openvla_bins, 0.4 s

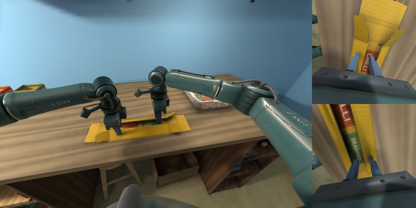R 9 68 545, 0 81 58, -15 -57 81, 31. L -157 106 496, 0 73 68, -15 -67 72, 30. Base. Head -10 38. Camera 417, 0 -79 -61

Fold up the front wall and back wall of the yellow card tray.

127 109 123 139 127 131 67 129 117 117 123 128 128 64 128 128 128 128 128
